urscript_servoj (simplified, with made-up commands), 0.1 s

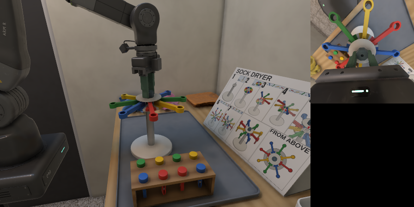R joints -8 26 88 0 67 -138, 517 0 229, 0 1 -100, 56 83 0, 32. Torso joints 473. Base. Camera 461 -539 396, 13 92 -36, 99 -16 -4
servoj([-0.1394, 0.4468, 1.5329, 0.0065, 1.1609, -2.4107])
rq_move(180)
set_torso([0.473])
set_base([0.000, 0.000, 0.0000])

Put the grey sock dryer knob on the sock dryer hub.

servoj([-0.1381, 0.4518, 1.5375, 0.0063, 1.1508, -2.4122])
rq_move(255)
